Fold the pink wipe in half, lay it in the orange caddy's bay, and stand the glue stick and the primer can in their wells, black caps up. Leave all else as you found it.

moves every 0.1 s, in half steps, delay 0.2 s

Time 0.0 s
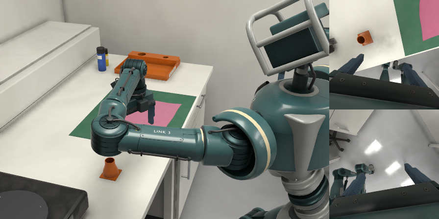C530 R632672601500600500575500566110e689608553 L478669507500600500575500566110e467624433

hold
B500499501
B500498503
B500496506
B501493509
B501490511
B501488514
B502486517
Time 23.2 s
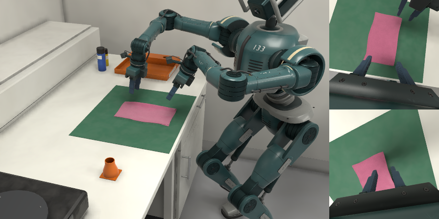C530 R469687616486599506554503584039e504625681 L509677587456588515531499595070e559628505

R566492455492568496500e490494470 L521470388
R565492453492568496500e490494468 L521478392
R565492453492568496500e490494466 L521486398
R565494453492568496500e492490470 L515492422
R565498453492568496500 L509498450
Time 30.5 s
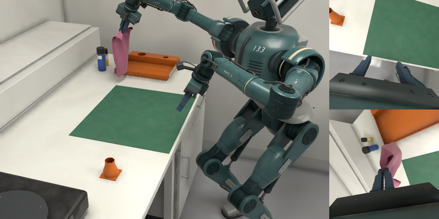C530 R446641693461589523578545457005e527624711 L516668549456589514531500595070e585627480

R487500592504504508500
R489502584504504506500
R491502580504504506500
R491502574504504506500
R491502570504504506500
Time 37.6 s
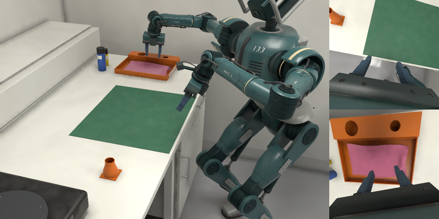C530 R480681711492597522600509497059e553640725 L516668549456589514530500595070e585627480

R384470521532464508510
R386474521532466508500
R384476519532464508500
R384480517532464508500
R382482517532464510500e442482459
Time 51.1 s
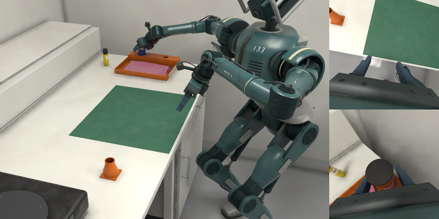C530 R465689755452564560578499563063e565645726 L516668549456589514530500595070e585627480

R504484496
R508466490e510508500
R514444484e514508500
R514430480e510504500
R510426478e502498500
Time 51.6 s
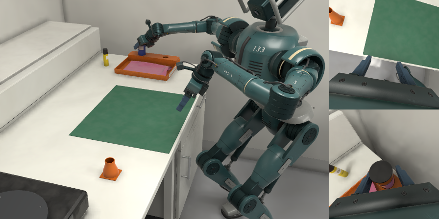C530 R467680753452565560578500563063e567646726 L516668549456589514530500595070e585627480

R490434478500498500500
R462448478498494498500
R432468479498490498497
R408484477498488498500
R394498475498486498500
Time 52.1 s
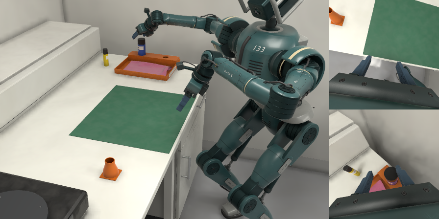C530 R460667747451566557575500566060e560643726 L516668549456589514530500595070e585627480

R392508475498486498500
R392516475498484498500
R394522477498484498500
R396528477498486498500
R404536479498486498500
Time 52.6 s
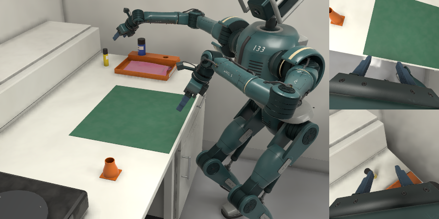C530 R429670740445568548565499576060e536634718 L516668549456589514530500595070e585627480

R420534481498488498500
R446528489498490500500e450494457
R470518494
R488506500
hold
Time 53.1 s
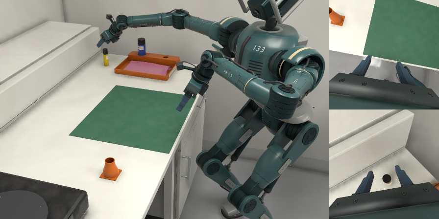C530 R413676737442569542559500581060e520632705 L516668549456589514530500595070e585627480

hold
hold
R502510502500500500493
R502522504500500500483
R504540506
R502552506
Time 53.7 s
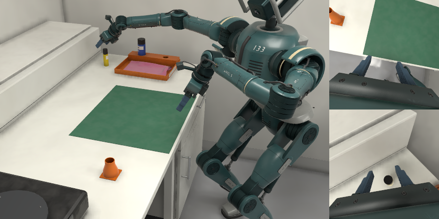C530 R413679737442569542559500581048e519632705 L516668549456589514530500595070e585627480

R502556504
R500550500
R500534500
R500518500
hold
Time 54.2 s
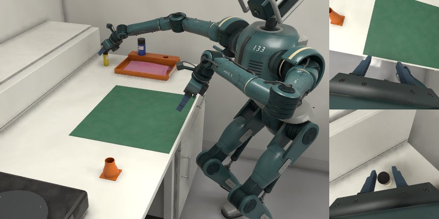C530 R413691738441569543559500581043e518636704 L516668549456589514530500595070e585627480

hold
R500500500500500498460
R500500500500500498460
R500500500500500500462
hold
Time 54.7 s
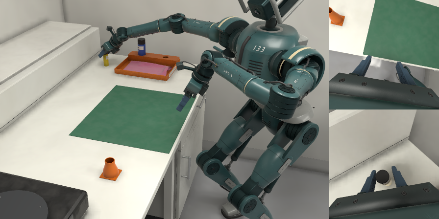C530 R414692738442570542559500581034e517636703 L516668549456589514530500595070e585627480

hold
hold
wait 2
R504488500500502500500
R508472500500504500500
R520446498500508500500
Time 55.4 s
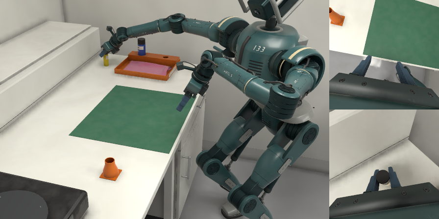C530 R414691738442569543559500580025e518636704 L516668549456589514530500595070e585627480

R534428496500512500500
R558420493500516500500
R578426491500518502500
R598440491500518502500
R610454491500520500500
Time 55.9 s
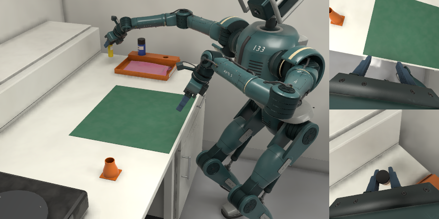C530 R428672736447569550569501572025e530633714 L516668549456589514531500595070e585627480

R616468495500520498500e578530535
R618478497500520498500e578538531
R622488501500520500500e584540527
R622492505500520500500e584534521
R622498511500518498500e586534515
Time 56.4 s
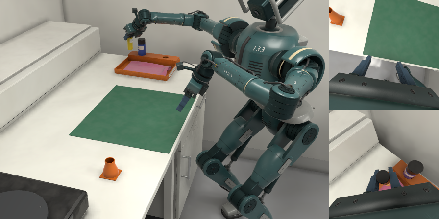C530 R456666735456569557579501561025e551641724 L516668549456589514531500595070e585627480

R622502517500518498500e588534509
R618504523500520498500e584532503
R612506525500518498500e584516499
R594506527500516498500e582498499
R578504525500512498500e574486497
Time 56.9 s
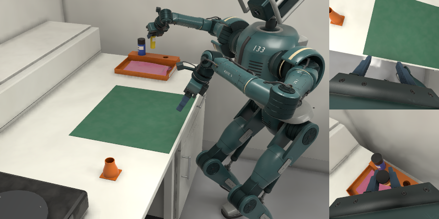C530 R487666740466569563588501547025e575649726 L516668549456589514531500595070e585627480

R556504519500510500500e552486495
R534502514500506500500e536484498
R516502508e516490498
hold
hold
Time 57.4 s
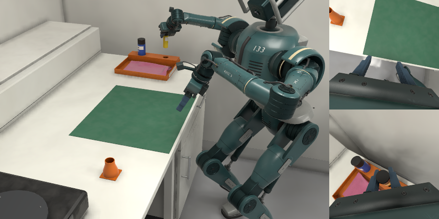C530 R501666744471569566591500540025e587646726 L516668549456589514530500595070e585627480

hold
R500512500
R498526500
R498540498
R498548498e504508498
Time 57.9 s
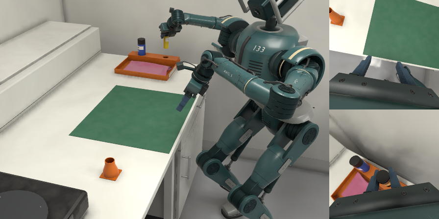C530 R501669744471569566591500540025e588646726 L516668549456589514531500595070e585627480

R500540498
R500526500 L500500500
hold
hold
R500500500
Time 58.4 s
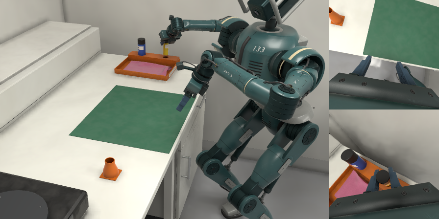C530 R501678744471569566591500540025e589647725 L516668549456589514530500595070e585627480

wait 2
R500504500
R500508498498502498500
R500512498
R500512498498500498500
R502510500
R502510500
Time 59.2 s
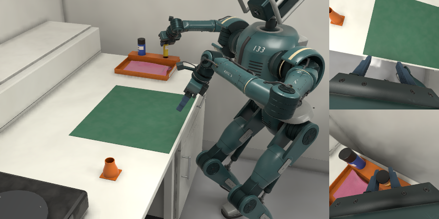C530 R500680744472570565592500540025e588646725 L516668549456589514530500595070e585627480

R500510500
R500510500
R500510500e500508498
R500512498
R500512498
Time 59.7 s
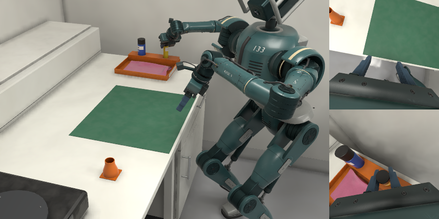C530 R501682744472570565592499540025e589647725 L516668549456589514530500595070e585627480

R500512498
R500510500
R500510500
R500510500
R500510498498500500500
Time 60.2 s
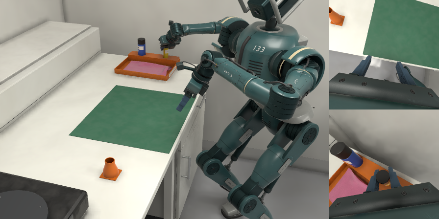C530 R501686744472570565592499540025e589647725 L516668549456589514531500595070e585627480

R500510498
R500512498
R500512498
R500510498
R500510498e498510498
